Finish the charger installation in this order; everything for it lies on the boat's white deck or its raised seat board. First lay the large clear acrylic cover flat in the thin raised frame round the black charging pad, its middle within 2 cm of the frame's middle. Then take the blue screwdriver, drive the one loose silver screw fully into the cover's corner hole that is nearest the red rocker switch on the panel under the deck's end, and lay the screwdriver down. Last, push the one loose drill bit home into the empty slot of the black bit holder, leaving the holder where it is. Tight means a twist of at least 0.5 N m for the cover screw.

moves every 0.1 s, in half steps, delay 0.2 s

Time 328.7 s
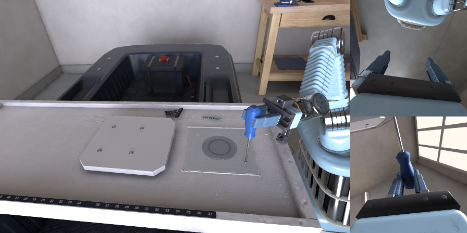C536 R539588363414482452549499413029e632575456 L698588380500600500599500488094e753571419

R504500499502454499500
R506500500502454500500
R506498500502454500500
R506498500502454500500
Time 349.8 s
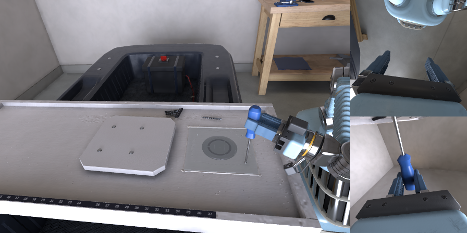C536 R540590366417483553446499416029e626589405 L698588380500600500599500488094e753571419

R500508502503496497500
R500506500503486497500
R500504500503474497500
R500504500501466496500
R500504500501462496500
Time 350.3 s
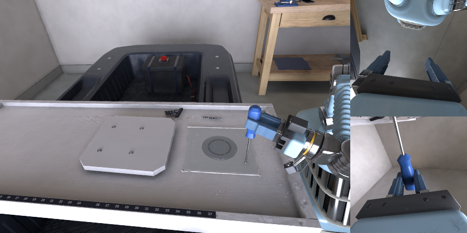C536 R539590366414482547452499412029e627586411 L698588380500600500599500488094e753571419

R499504498503460497500
R499502498503458497500
R500502498503456497500
R501502496502456499500
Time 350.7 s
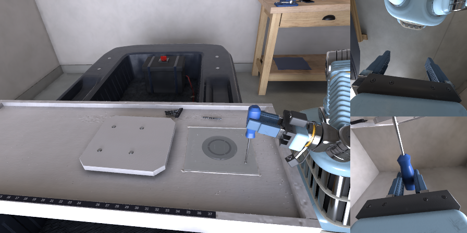C536 R539590366404483522478499402029e628579425 L698588380500600500599500488094e753571419

R503502497502456499500
R503502497505456497500
R503502497503456497500
R503502497502458499500
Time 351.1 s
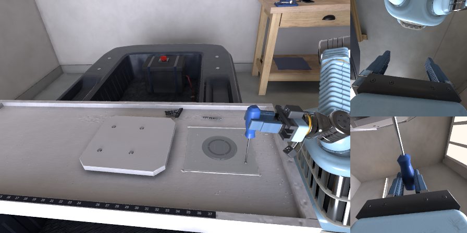C536 R539590365402482491509499400029e629576441 L698588380500600500599500488094e753571419

R503502497502456499500
R503502497504456499500
R504502499502456499500
R505502497502456499500
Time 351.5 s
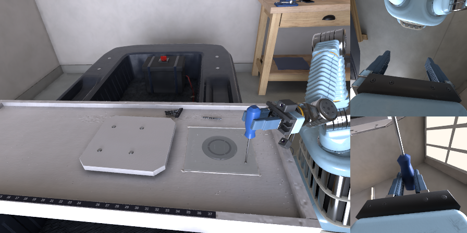C536 R539590363409483463538499408029e631575453 L698588380500600500599500488094e753571419

R505502497504456499500e495508542
R505502497504456499500
R506502500502456499500
R506500500502456500500
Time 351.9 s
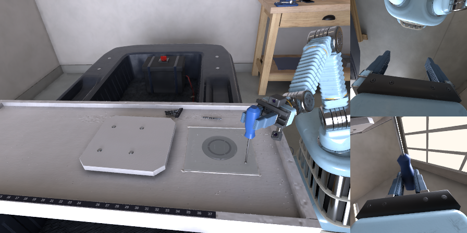C536 R539590362425483437564499424029e630576461 L698588380500600500599500488094e753571419

R504500499504458501500
R504500499502464500500
R504498501502472500500
R504500501502482500500
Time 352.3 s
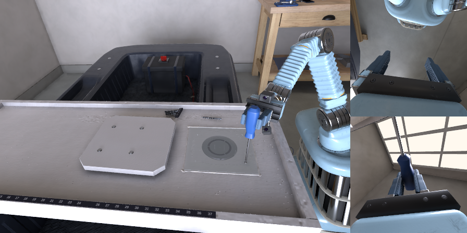C536 R540590362447483417584499446029e625580466 L698588380500600500599500488094e753571419

hold
hold
hold
R499502504504510501500
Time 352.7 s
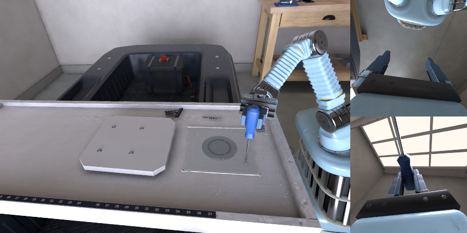C536 R540590362456483412589499455029e623581467 L698588380500600500599500488094e753571419

R497504503504520501500
R497508505504532499500
R496510507506538500500
R497512505506544500500
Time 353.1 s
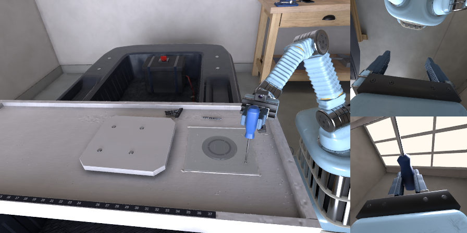C536 R540590362449483416585499448029e626579465 L698588380500600500599500488094e753571419

R497512505504544499500
R496512507505546497500
R494512507505546497500
R496512507504548499500
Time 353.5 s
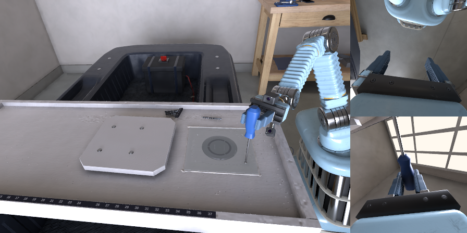C536 R539590362427483433568500426029e631576460 L698588380500600500599500488094e753571419

R496512507502548499500
R496512509502548499500
R496512509502548499500
R498510508502548499500
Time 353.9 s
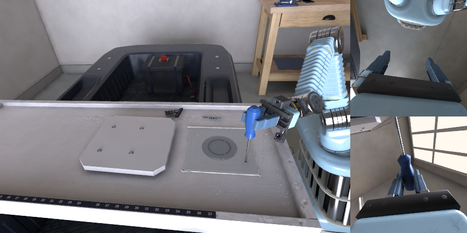C536 R539590363411484458543500410029e631575452 L698588380500600500599500488094e753571419

R500510508502548499500
R500510508502548500500
R500510508502548500500
R500510508502548499500
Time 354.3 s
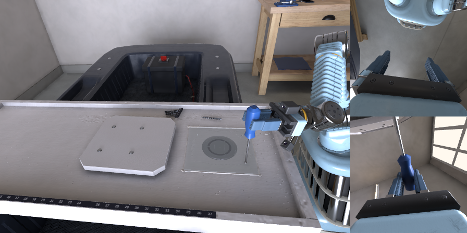C536 R539590364402484487514500401029e629576439 L698588380500600500599500488094e753571419

R502510509502548499500
R502510509502548499500
R504510507502548499500
R504510507503548497500
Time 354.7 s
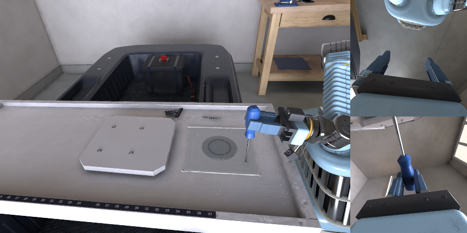C536 R539590365403483517483499401029e628580424 L698588380500600500599500488094e753571419

R504510507503546497500
R504512507503540497500
R505512505503534497500
R503512505503522497500
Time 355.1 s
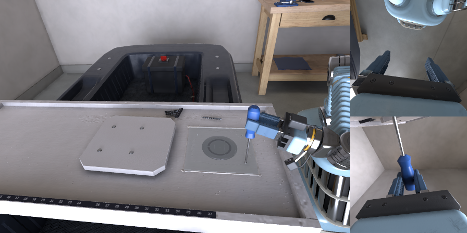C536 R539590366412483544455499411029e626587409 L698588380500600500599500488094e753571419

hold
hold
R501502504
R501494502
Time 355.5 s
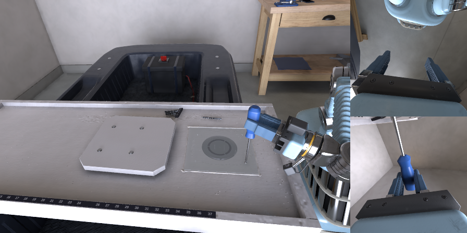C536 R539590366417482553447499416029e626589405 L698588380500600500599500488094e753571419

R501482502
R503472503
R503470503
R501474502
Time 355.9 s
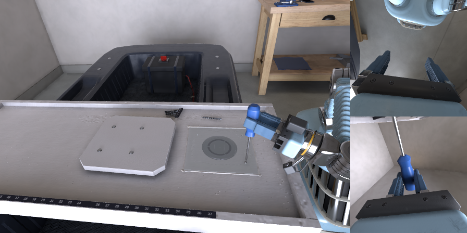C536 R539587367418484555445501417029e626590405 L698588380500600500599500488094e753571419

R501482502
hold
hold
hold
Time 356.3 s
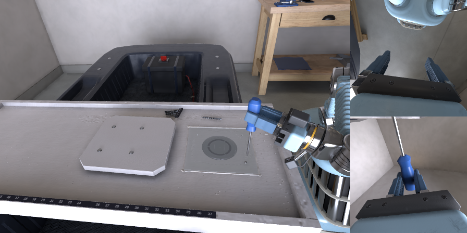C536 R539584367418484554445501417029e626589405 L698588380500600500599500488094e753571419

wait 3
R502494500500494502500
R500490500500484502500
R500486498498470501500
R501482496498458500500
R501480496500450502500
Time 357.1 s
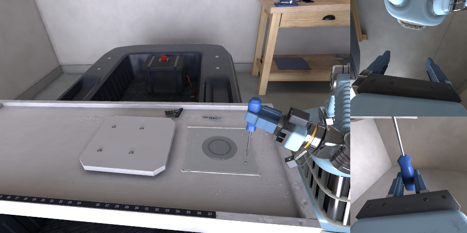C536 R539584366414483548451501413029e627586411 L698588380500600500599500488094e753571419

R500480498500448502500
R503482497499448504500
R507480498498448508500
R511482499496448509500
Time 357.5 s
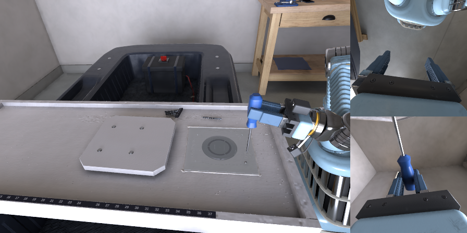C536 R539580365403482516483500401029e629578430 L698588380500600500599500488094e753571419

R512484501495448511500
R514484502495448511500
R514484503497448512500
R514482503497448512500
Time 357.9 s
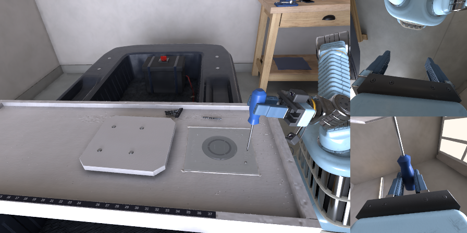C536 R541578365405475481520497402029e630575449 L698588380500600500599500488094e753571419

R516482504497448512500
R517484504497450512500
R517486506498452508500
R513494505504462499500
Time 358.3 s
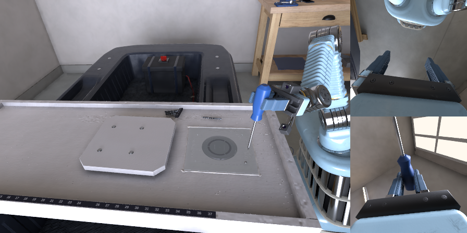C536 R544575365420468450554498416029e632576462 L698588380500600500599500488094e753571419

R511502507513472489500
R506510510524486477500
R505516514532496471500
R507516512535500468500
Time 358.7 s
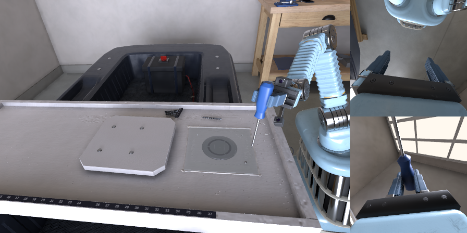C536 R546576366434474430573499431029e633577471 L698588380500600500599500488094e753571419

R508518510535500468500
R508520510535498468500
R508522510535498468500
R509522513536500466500
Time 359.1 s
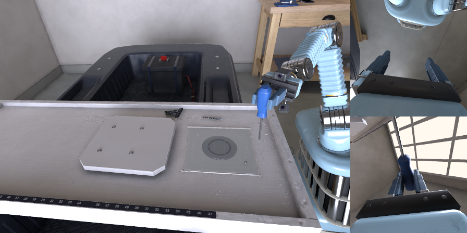C536 R547580368432506427573500432029e643574468 L698588380500600500599500488094e753571419

R509522513536500466500
R510522517536500466500
R510522517535500468500
R512522518535498468500
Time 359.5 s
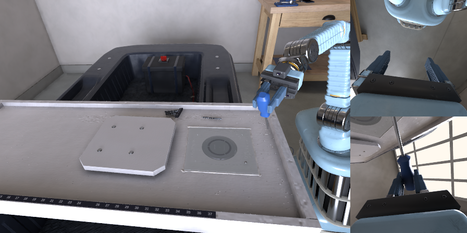C536 R548585370438540432574500432029e648571457 L698588380500600500599500488094e753571419

R513524514535496470500
R516534510536488472500
R519546505539478477500
R521558497538468481500
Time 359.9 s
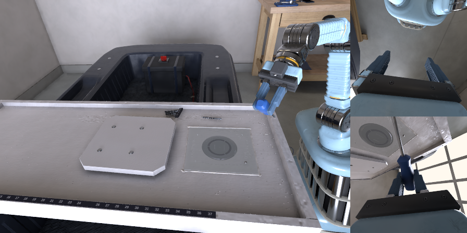C536 R551591373451568445575500434029e640572451 L698588380500600500599500488094e753571419

R524564494537462483500
R524564494535460482500
R524564496535460482500
R524564496535462482500
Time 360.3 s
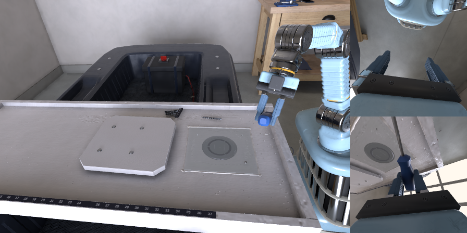C536 R555603372473586457588505453029e629576445 L698588380500600500599500488094e753571419

R521562497535464484500
R517556498528470487500
R513552499521478489500
R508546500512488495500
